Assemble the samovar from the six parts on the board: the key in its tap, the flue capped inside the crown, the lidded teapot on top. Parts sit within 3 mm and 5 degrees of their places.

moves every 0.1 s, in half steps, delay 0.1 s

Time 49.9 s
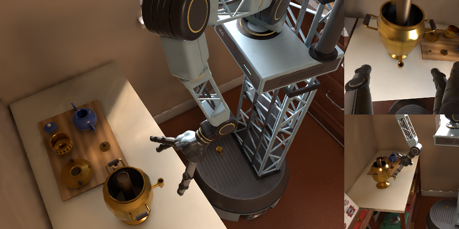C553 R490774390438574475456493590152t500407676i530625657m500590678r470625657e500613402

R500500500e454516532
Re454518532
Re456520533
Re456520533
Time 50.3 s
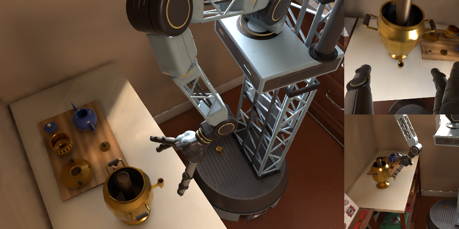C553 R490774390437574475456493590152t500407676i530625657m500590678r470625657e490616409

Re455522535
R500500500e455524537
Re457526537
Re459526535
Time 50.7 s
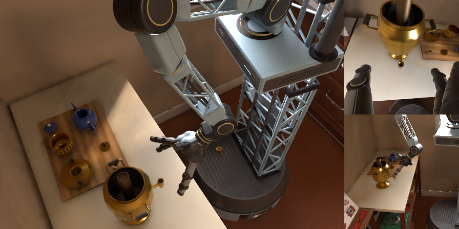C553 R490774390438574476456493590152t500407676i530625657m500590678r470625657e481620416

Re459528537
R501500504498500498500t500503500m500498500e461524539
R502504514501500492500t500506500m500495500e471508539
R506508529504500486500t500509500m500492500
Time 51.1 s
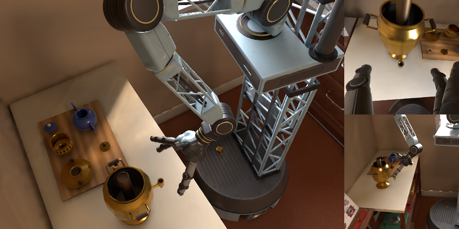C553 R490774391438575476456493590152t500409677i530625657m500588679r470625657e473625424

R510514546507498477500t500510499m500490499
R513518558510498471500t500510499m500490499
R514520568510500465500t500508499m500490499
R515522572513500463500t500507500m500490500
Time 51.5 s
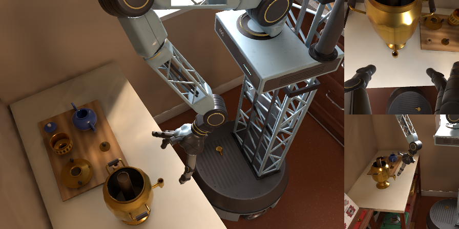C553 R492778401452585480455496589131t500421676i530625657m500575678r470625657e468622434

R513522574513500461500t500506500m500490500
R512524578513498463500t500507500m500490500
R513530588510496471500t500507500m500489500
R514534598508496481500t500508499m500489500
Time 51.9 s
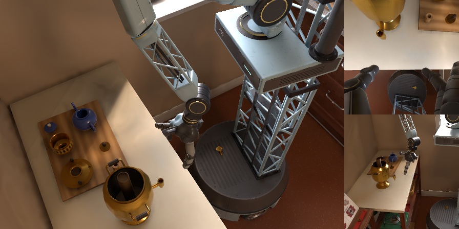C553 R496784417475596488453499589110t500429676i530625657m500563678r470625657e463617450

R511538602508494487500t500508499m500489500
R509540602507494489500t500508500m500489500
R509540604507494489500t500508500m500488494
R511540604505494489500t500509500m500488489
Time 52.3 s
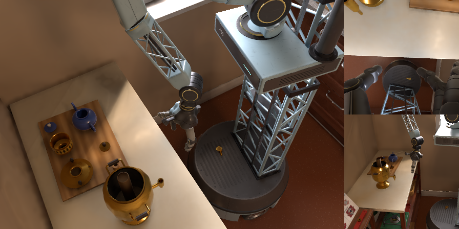C553 R498792439485599492450499586088t500438676i530625657m500549678r470625657e456623465

R509538604505494489500t500510500m500489485
R509540602507494489500t500510500m500496493
R512542600507494489500t500509497m500497493
R518546597507492489500t500510491
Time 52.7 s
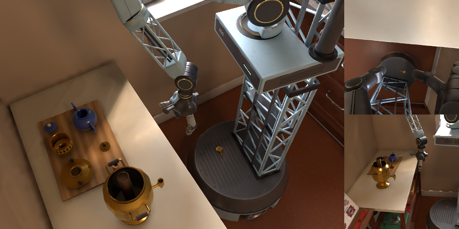C553 R500801461493600496445500584065t500448676i530625657m500536664r470625657e451631481

R523550592507490491500t500511487
R528552580507484493500t500510486m500499499
R530550566504474497500t500511496i500498502m500491497r500498502
R533548557502466498500t500498501i500500499m500500499r500499500
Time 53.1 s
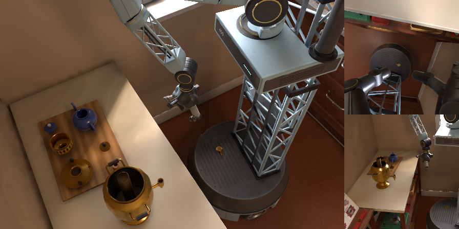C553 R505812480499600499437500578048t500463662i530625657m500534660r470625657e448642493

R538550551500464500500t500498498m500502500
R540552547500462500500t500498496i500502498r500502498
R543554544502462500500i500505496m500502501
R545554540502462500500t500500498
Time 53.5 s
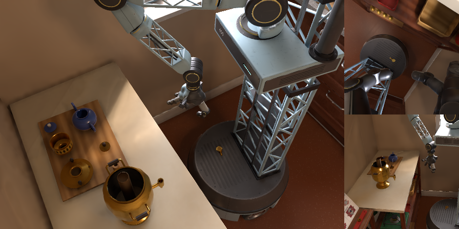C553 R513823491500600499418500557047t500463659i530621660m500534659r470621661e446658496

R550552538500464500500i500502498
R552550537500464500500
R556548535500462500500
R557546531502462500500
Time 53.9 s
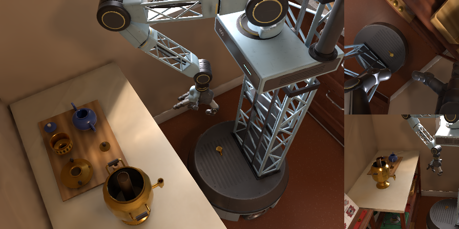C553 R524834499500600500405500532048t500463658i530624657m500534660r470622659e445678493

R557542527502462500500r500503497
R559540526500462502500
R562538522500462502500
R562534520500464500500
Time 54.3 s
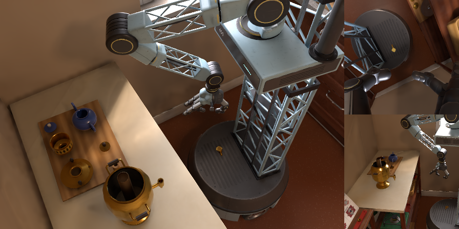C553 R536843505500600500400500504048t500463658i530624657m500534660r470622659e449699486

R558530517500468500500
R551526514502472500500
R537520511502478500500
R524512505500486500500
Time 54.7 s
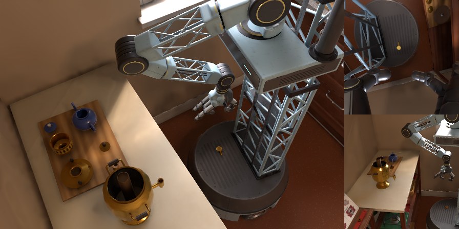C553 R548849508500600500402500481048t500463658i530624657m500534660r470622659e455717477

R512504503
hold
hold
hold
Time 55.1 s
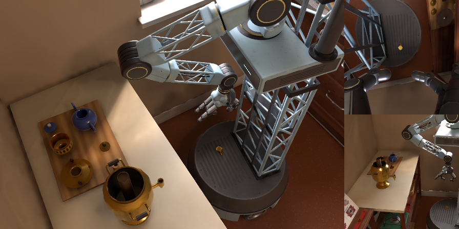C553 R550850509500600500403500477048t500463658i530624657m500534660r470622659e458722475

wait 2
Re497496510
R500500498e494492533
Re489488553
Re490488561
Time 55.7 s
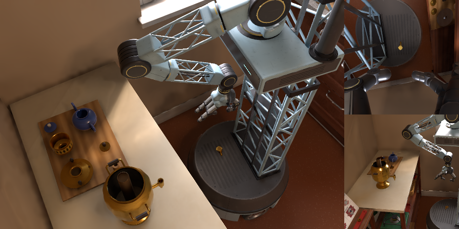C553 R550850508500600500403500477048t500463658i530624657m500534660r470622659e457721478

Re492488564
R500500500e494488564
Re496488564
R500500498e498488564
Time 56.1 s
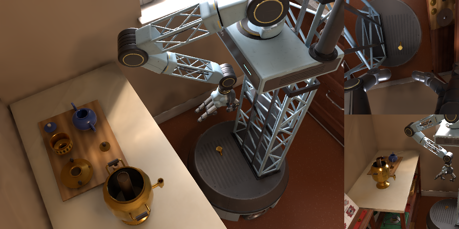C553 R550850509500600500403500477048t500463658i530624657m500534660r470622659e455718491

R500500498e500488564
Re502488565
Re504490563
Re504490561
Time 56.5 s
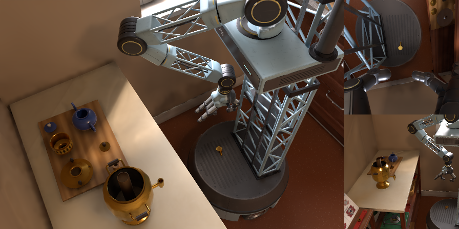C553 R550850508500600500403500477048t500463658i530624657m500534660r470622659e455716504

hold
Re502496518
R500500498
hold
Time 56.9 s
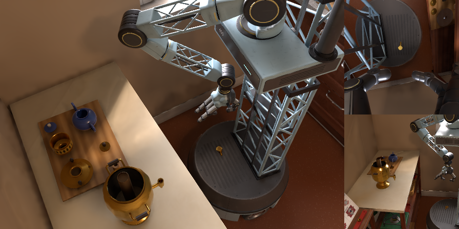C553 R550850509500600500403500477048t500463658i530624657m500534660r470622659e456715512

hold
R500502500
R500506500e500506500
R500514500e500516500
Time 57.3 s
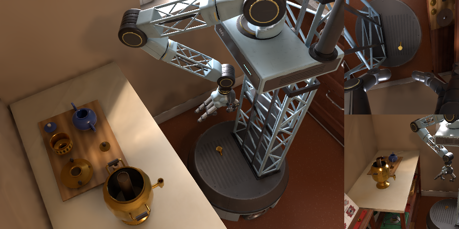C553 R550851509500600500403500477048t500463658i530624657m500534660r470622659e456715513

R500524500e500524500
R500532500e500532500
R500540500e500540500
R500548500e500546500
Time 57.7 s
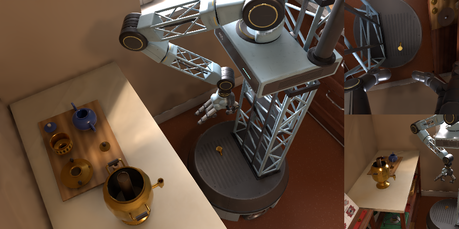C553 R550857509500600500403500477048t500463658i530624657m500534660r470622659e456719513

R500552500e502550498
R500550500e502548498
R500544500e500544500
R500544500e500544500
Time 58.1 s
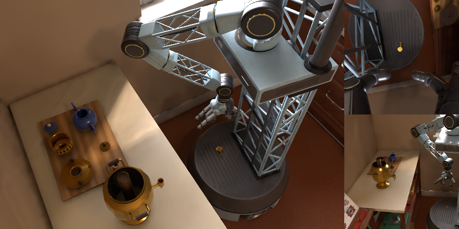C553 R550867509500600500403500477048t500463658i530624657m500534660r470622659e457730512

R502544500e500544500
R502540500e500542500
R500540500e500540500
R500538500e498538500
